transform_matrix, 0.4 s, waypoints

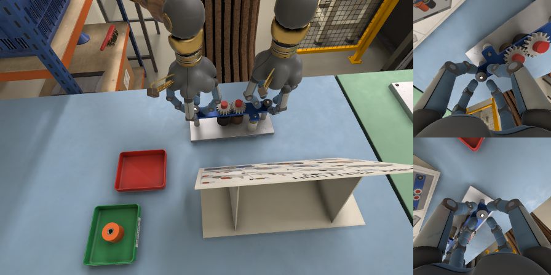R 563 -267 103, 0 0 -100, -94 33 0, 38, tips 0 -29 179, 29 0 179, 1 29 179, -29 0 179. L 589 -50 102, 0 0 -100, 5 -100 0, 39, tips 0 29 179, 28 0 178, 0 -29 179, -29 0 178. Base. Camera 991 -313 630, -52 9 -85, 22 97 -3
right matrix: -0.328 -0.945 0.003 0.563 -0.945 0.328 0.001 -0.267 -0.002 -0.002 -1.000 0.103; gripper: 0.038; thumb: 0.000 -0.029 0.179; index: 0.029 0.000 0.179; middle: 0.001 0.029 0.179; ring: -0.029 0.000 0.179
left matrix: 0.999 0.053 -0.001 0.589 0.053 -0.999 0.000 -0.050 -0.001 0.000 -1.000 0.102; gripper: 0.039; thumb: 0.000 0.029 0.179; index: 0.028 0.000 0.178; middle: 0.000 -0.029 0.179; ring: -0.029 0.000 0.178
base: 0.000 0.000 0.000

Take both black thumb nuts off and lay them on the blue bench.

right matrix: -0.882 -0.471 0.004 0.562 -0.471 0.882 -0.002 -0.266 -0.003 -0.003 -1.000 0.103; index: 0.029 -0.001 0.179; middle: 0.000 0.029 0.179
left matrix: 0.733 -0.680 -0.001 0.590 -0.680 -0.733 0.003 -0.048 -0.003 -0.001 -1.000 0.102; thumb: 0.000 0.030 0.178; index: 0.029 0.000 0.179
